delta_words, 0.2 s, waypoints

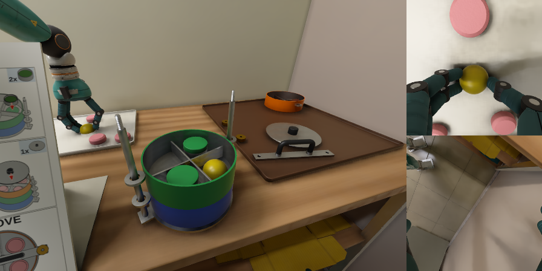R 488 115 100, 0 100 -1, 63 1 77, 126, tips 0 -93 134, 12 92 135, -12 92 135. L -374 237 471, 0 100 0, 98 0 21, 32, tips 0 25 145, 12 -24 146, -12 -24 146. Base. Head 30 30. Camera 259, 0 50 87, 100 0 0

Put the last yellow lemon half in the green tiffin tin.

R right 0t500500500i500500500m500500500 L up 1 close 15t500493498i500506499m500505498
